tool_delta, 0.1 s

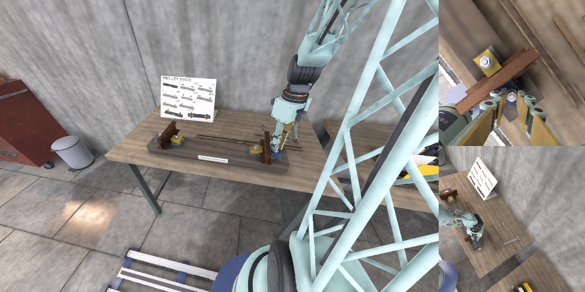R 282 471 531, 0 100 0, 83 0 56, 24. Base. Head -20 42. Camera 597, 0 66 75, 100 0 0

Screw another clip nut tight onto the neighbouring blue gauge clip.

R500500500500500501509 B500500500
